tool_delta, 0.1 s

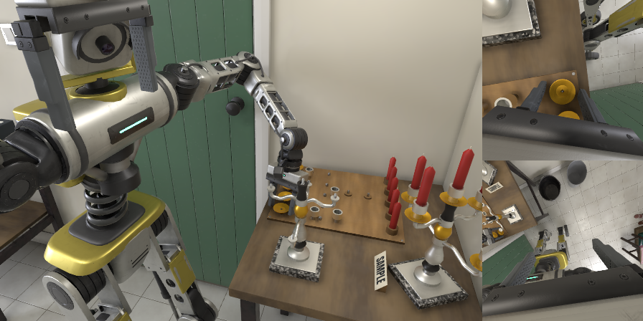R -143 116 349, 0 100 0, -46 0 -89, 110. L 98 625 813, -16 97 -18, -76 0 65, 61. Base. Camera 648, -2 50 87, 100 3 0

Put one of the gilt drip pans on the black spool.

L500500500500500500480 B500500500
